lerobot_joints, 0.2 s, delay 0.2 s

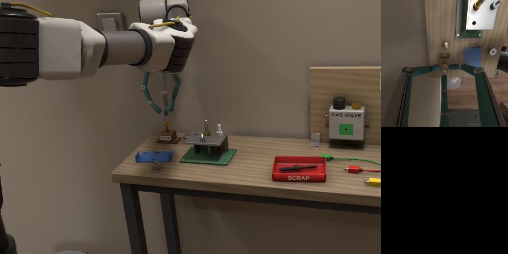R joints 76 8 -66 49 -116 96 53, 666 16 103, 0 0 -100, -96 29 0, 26, tips 0 -19 200, 17 10 199, -17 9 199. Torso joints 421. Base. Camera -429 -867 597, 75 55 -37, 55 -83 -10
{"j1.pos": 75.6, "j2.pos": 7.7, "j3.pos": -65.9, "j4.pos": 48.7, "j5.pos": -115.9, "j6.pos": 96.0, "j7.pos": 53.1, "grip.pos": 15, "thumb_x.pos": 0.0, "thumb_y.pos": -19.4, "thumb_z.pos": 199.6, "index_x.pos": 16.8, "index_y.pos": 9.6, "index_z.pos": 199.2, "middle_x.pos": -16.7, "middle_y.pos": 9.3, "middle_z.pos": 199.3, "t1.pos": 420.6, "forward.pos": 0.0, "left.pos": 0.0, "turn_left.pos": 0.0}

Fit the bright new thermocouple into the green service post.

{"j1.pos": 74.2, "j2.pos": 7.7, "j3.pos": -66.4, "j4.pos": 48.3, "j5.pos": -116.5, "j6.pos": 93.9, "j7.pos": 52.9, "grip.pos": 15, "thumb_x.pos": 0.0, "thumb_y.pos": -19.6, "thumb_z.pos": 199.7, "index_x.pos": 17.1, "index_y.pos": 9.7, "index_z.pos": 199.3, "middle_x.pos": -17.0, "middle_y.pos": 9.4, "middle_z.pos": 199.4, "t1.pos": 420.6, "forward.pos": 0.0, "left.pos": -0.1, "turn_left.pos": 0.0}
